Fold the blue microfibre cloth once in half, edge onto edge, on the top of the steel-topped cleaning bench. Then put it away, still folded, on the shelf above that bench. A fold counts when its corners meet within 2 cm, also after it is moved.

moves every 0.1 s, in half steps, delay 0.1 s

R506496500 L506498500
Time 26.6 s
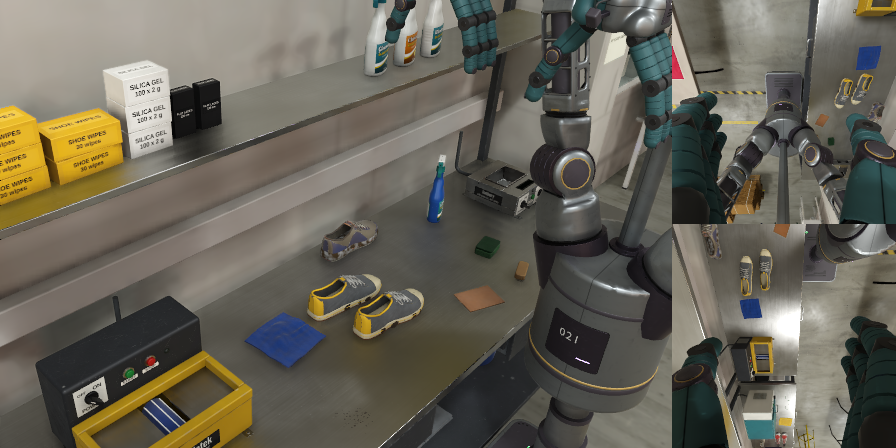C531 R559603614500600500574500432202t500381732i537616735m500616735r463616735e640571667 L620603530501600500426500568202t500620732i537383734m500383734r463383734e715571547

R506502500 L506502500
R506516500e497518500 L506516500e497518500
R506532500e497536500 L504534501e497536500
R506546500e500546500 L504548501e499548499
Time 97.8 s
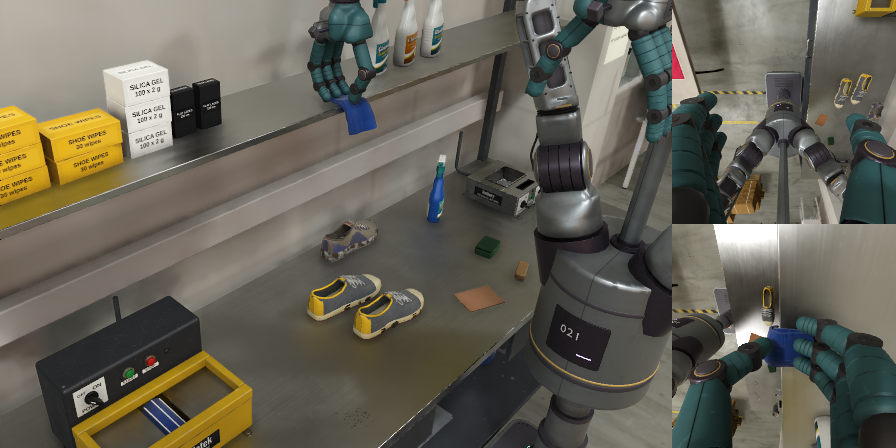C531 R512656679506600495427508568034t500466732i537531735m500528734r463529734e620576678 L620601530501600500426500568202t500620732i537383734m500383734r463383734e715568547

R468502536m500506502
R467502537r500505501
R467504537m500507502r500505501
R465504539m500507502r500505501
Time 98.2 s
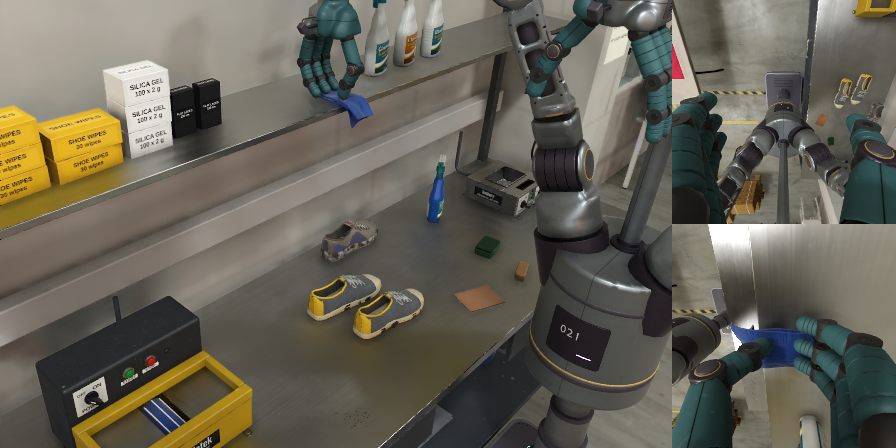C531 R506656685506600494427508568034t500466732i537531735m500529734r463530734e608576659 L620601530501600500426500568202t500620732i537383734m500383734r463383734e716568547

R465504539m500507502r500505501
R467504537m500508502
R465504536
R468504533r500504502
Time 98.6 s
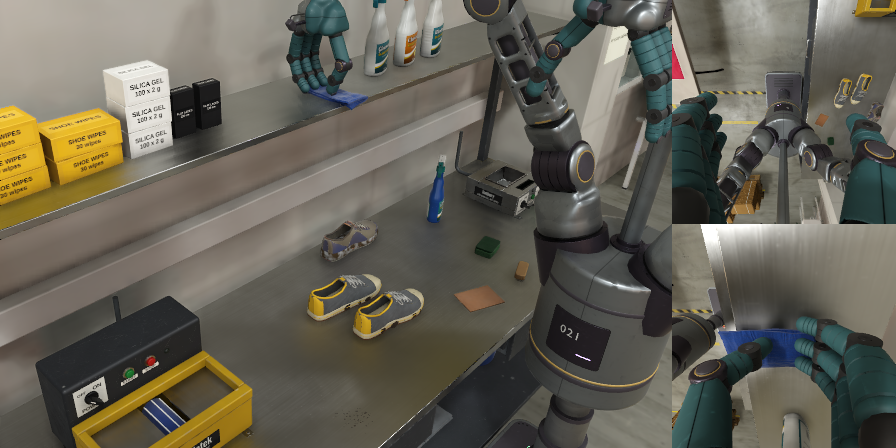C531 R498656692506600495427508568035t500466732i537531735m500530734r463531734e595582652 L620601530500600500426500568202t500620732i537383734m500383734r463383734e716568547

R469504532m500507502
R475504526
R483506520
R492504511
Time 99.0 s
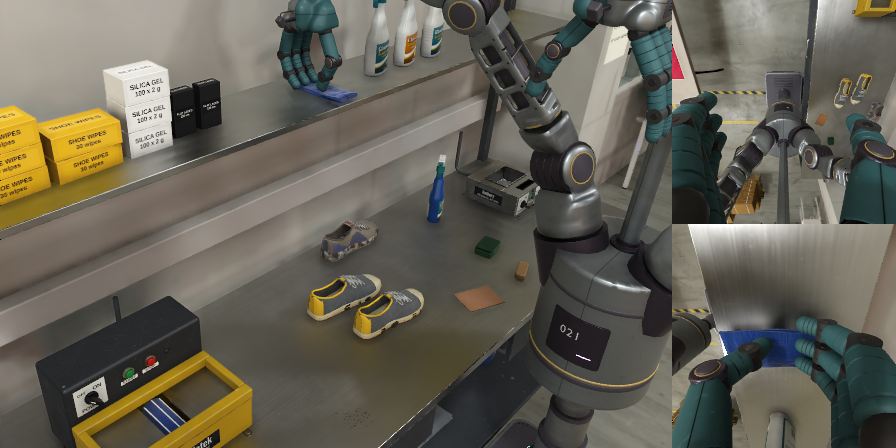C531 R491656699505600495427507568037t500466732i537531735m500531734r463532735e585589652 L620601530501600500426500568202t500620732i537383734m500383734r463383734e716568547

R497504506r500503501
Rt500499500
hold
hold
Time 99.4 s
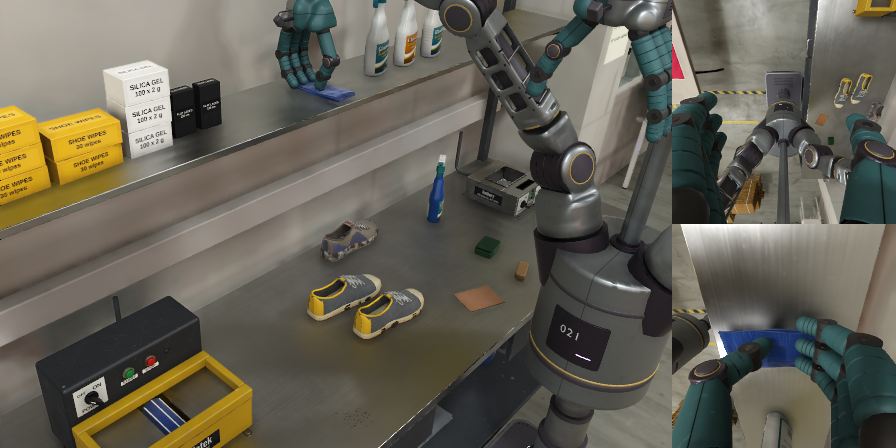C531 R490656700505600496427507568037t500466732i537531735m500531734r463531735e583591653 L620601530501600500426500568202t500620732i537383734m500383734r463383734e716568547

R503488500t500494500i500505500m500512502r500508501
R507478498t500493500r500509501
R513462496t500495500m500511502r500508501
R521448493501500501500t500499500i500501500m500503500r500500499
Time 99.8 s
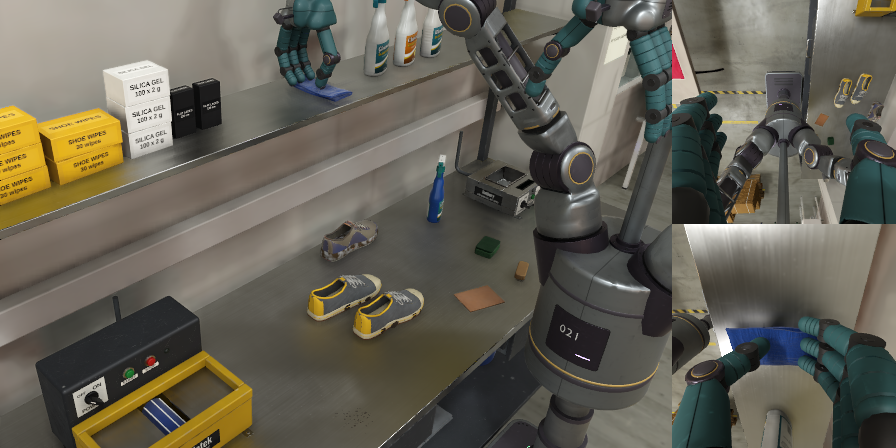C531 R490654700505600496427507568052t500461732i537535735m500541736r463539735e583590653 L619601530501600500426500568202t500620732i537383734m500383734r463383734e716568547

R530446490506500506500m500495499r500497499
R535458487507500510500t500501500m500493498e565456507
R535470487509500511500m500494499r500498500e584450523
R535472490510500510500e590456540
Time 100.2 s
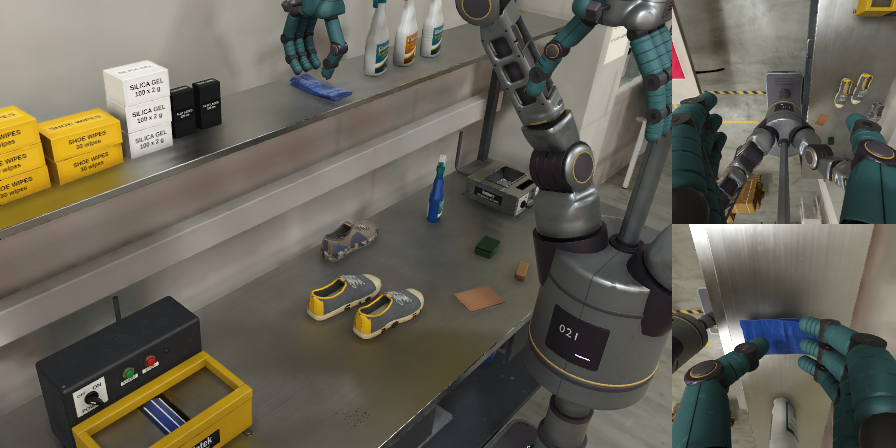C531 R494645698500600500427500568049t500461732i537536735m500538735r463537735e592584654 L620601530501600500426501568202t500620732i537383734m500383734r463383734e716569547

R535474490510498510500r500499500e591462558
R535476490509498511500e592474578
R530482492507500510500
R520488497
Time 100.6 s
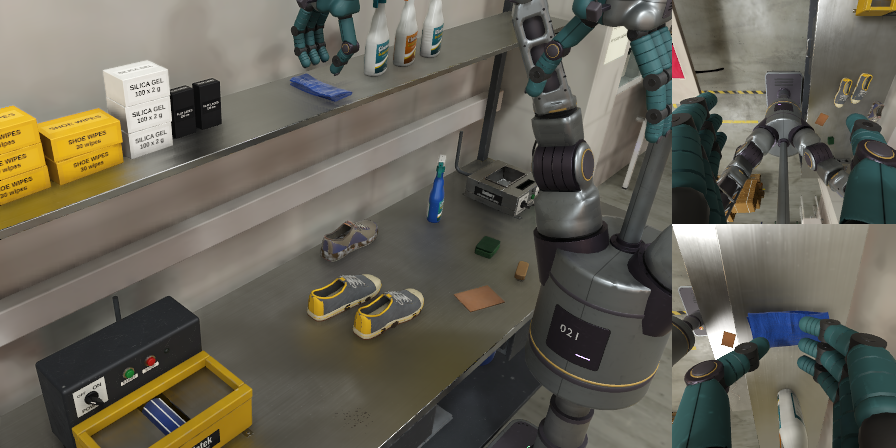C531 R500641696492599508427488568047t500461732i537536735m500536735r463536735e613575667 L620601530501600500426501568202t500620732i537383734m500383734r463383734e715568547

R510494498
hold
hold
hold
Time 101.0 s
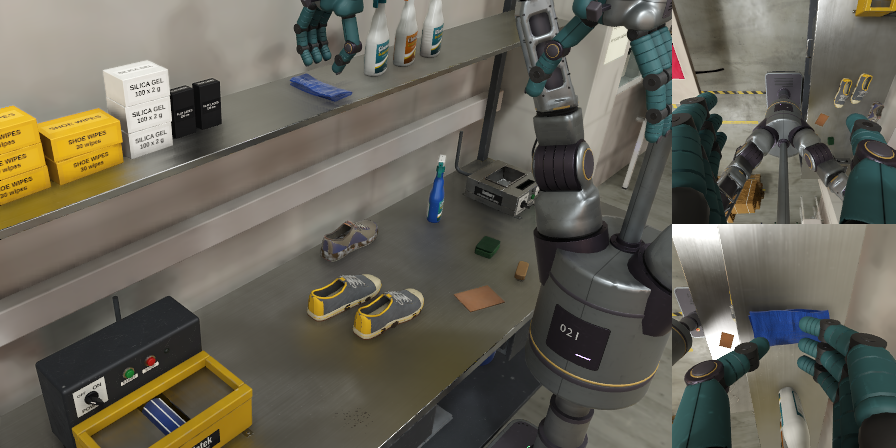C531 R501640696491599509427487568047t500461732i537536735m500536735r463536735e618575672 L619601530501600500426500568202t500620732i537383734m500383734r463383734e715568547

hold
R511496503
hold
hold
